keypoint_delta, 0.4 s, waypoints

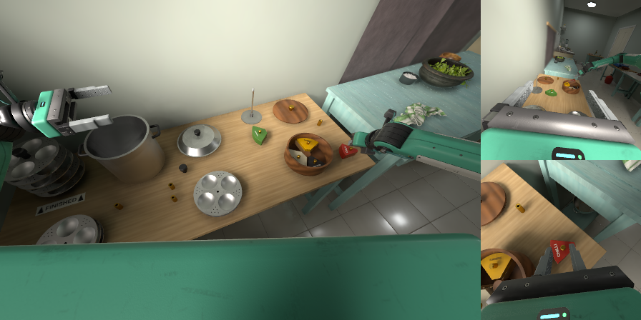R 472 552 459, 15 81 56, 97 -1 -25, 34. L -328 275 354, 91 7 40, 40 1 -92, 110. Camera 638, 0 82 57, 100 0 0

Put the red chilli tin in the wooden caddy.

R506538512 L500500500
